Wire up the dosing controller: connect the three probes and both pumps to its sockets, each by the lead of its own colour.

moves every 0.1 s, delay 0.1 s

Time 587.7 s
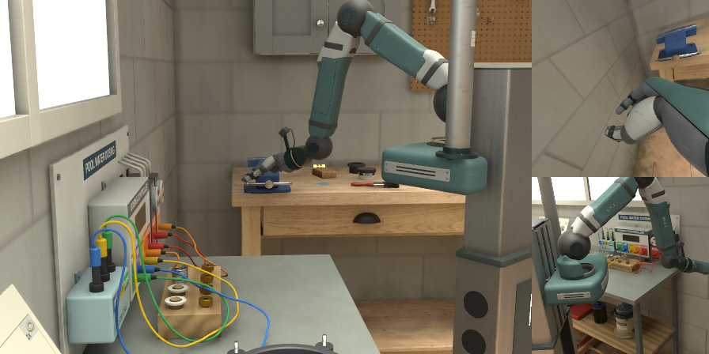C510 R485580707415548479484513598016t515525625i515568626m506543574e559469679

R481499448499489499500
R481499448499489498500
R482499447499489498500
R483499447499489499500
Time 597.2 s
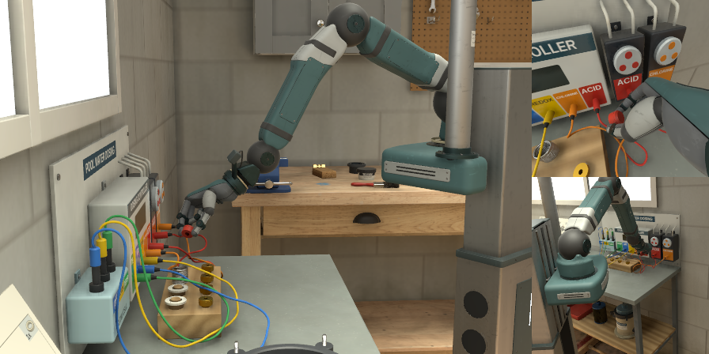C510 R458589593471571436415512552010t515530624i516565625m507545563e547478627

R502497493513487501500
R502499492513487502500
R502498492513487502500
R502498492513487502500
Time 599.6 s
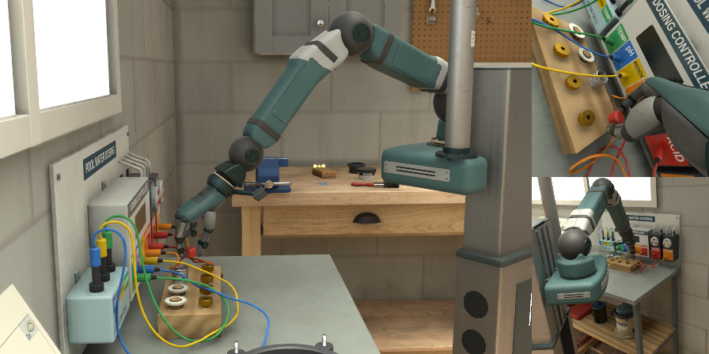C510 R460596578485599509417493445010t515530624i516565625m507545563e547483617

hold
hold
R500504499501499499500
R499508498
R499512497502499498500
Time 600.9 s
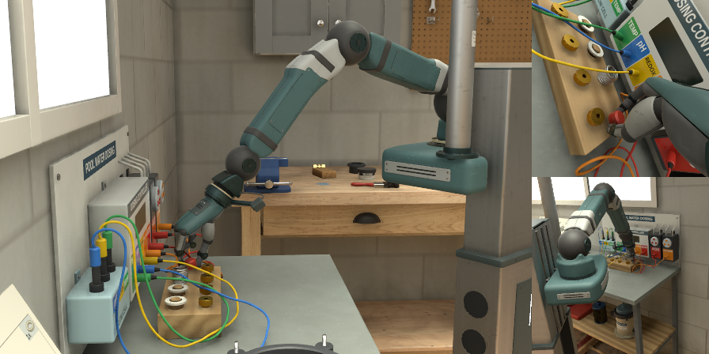C510 R460602577488599511418496443010t515530624i515565625m507545563e545488615

Rt501490500i500508500m500500508
Rt501489501i499508500
R501504501t501488501i499506500m500501503
Rt502488502i499505501
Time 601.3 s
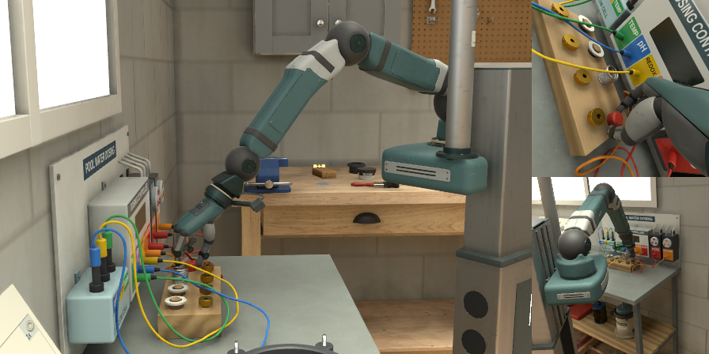C510 R460602577488599511418496443017t514526623i516572625m507543572e545488615

Rt502488502
Rt502488502i499503500
hold
Rt502490501i499501499
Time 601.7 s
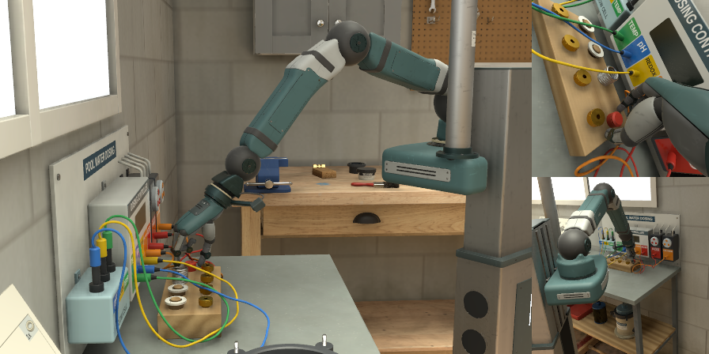C510 R460602577488599512418496443024t514521624i515575626m507544574e545488615

Rt503491501
R500504501t503491501i499501500
R500498501i499501500
R501490501
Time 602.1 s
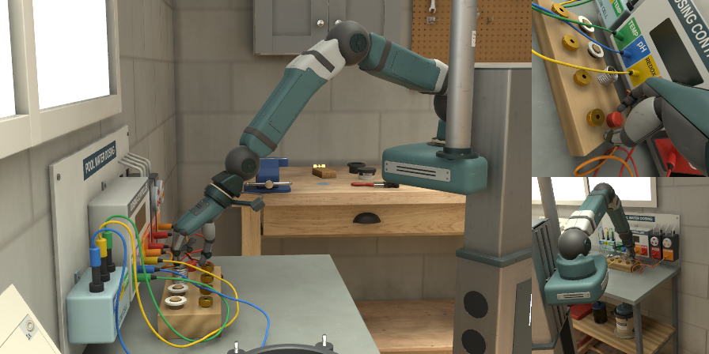C510 R460602577488599512418497443027t515518625i515575625m507544574e545488615

R501478501499501501500t501498500
R502469502498502502500t499506499
R508463506495504504500t498508499i500500501
R515461509493505507500t498497499i500509500
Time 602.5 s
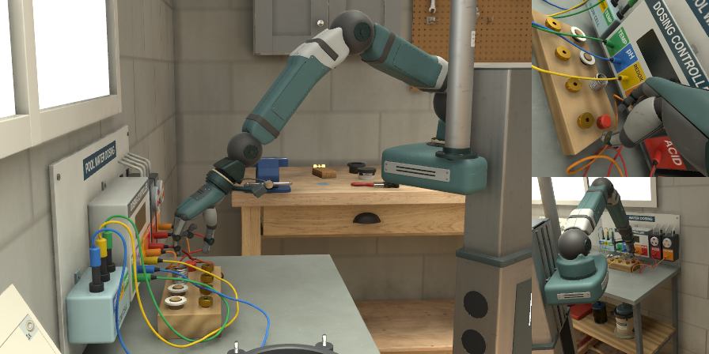C510 R461593577486599510417494444029t516515625i514575625m507544574e548482616

R522461513490506509500t499482500i501520500
R527465515489507510500t500471499i501529498
R531470517489507510500
R533475518489506509500
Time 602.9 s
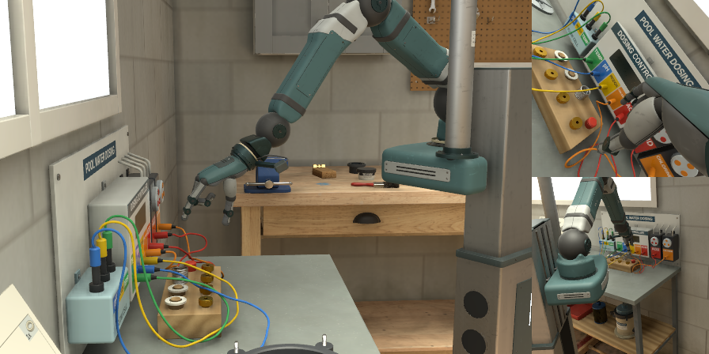C510 R470577582473596497415475454062t515495625i515601625m507544574e557467621

R532480517490505507500t500496499
R528486515492504505500
R521491512495503503500
R515494509497502502500
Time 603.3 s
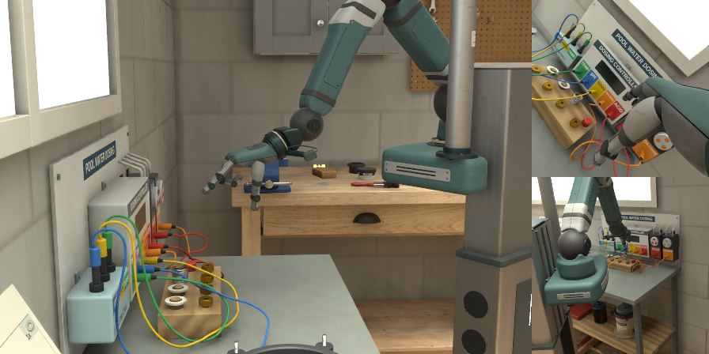C510 R482569589463592487415461464072t515488623i515606624m507544574e566457626

R508497505498501501500
hold
hold
hold
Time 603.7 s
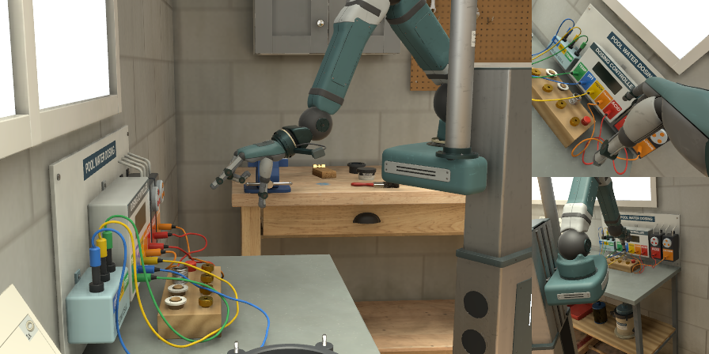C510 R485568590462591485415459467073t515488623i515606624m507544574e568455627

hold
hold
R501500499
hold
hold
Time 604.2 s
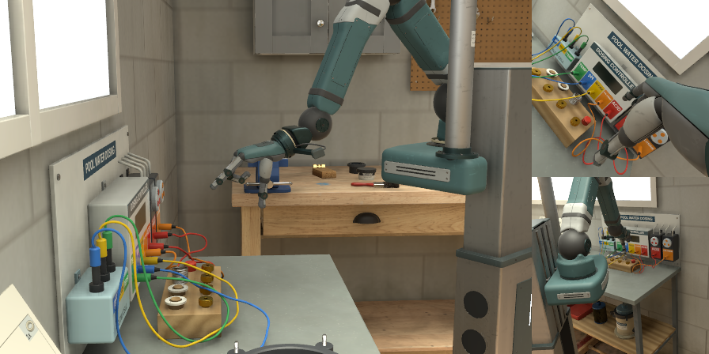C510 R485568590462591485415459466073t515488623i515606624m507544574e568455627

hold
R500500500
hold
hold
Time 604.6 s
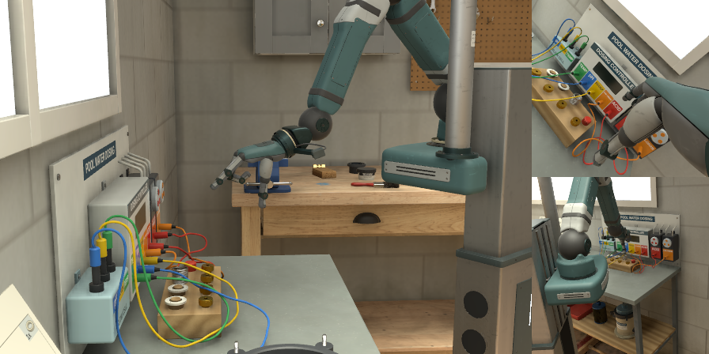C510 R485568590462591485415459466073t515488623i515606624m507544574e568455627

hold
hold
hold
hold
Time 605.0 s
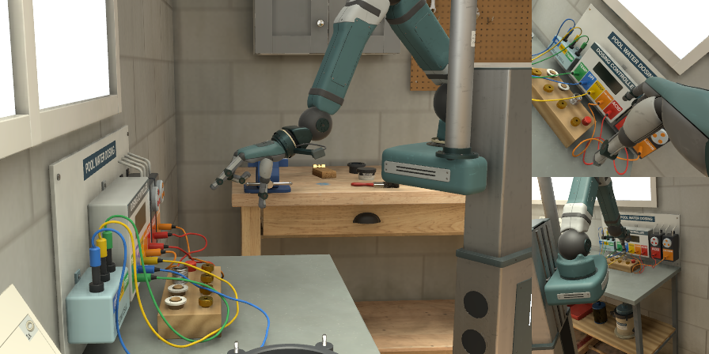C510 R485568590462591485415459466073t515488623i515606624m507544574e568455627

done
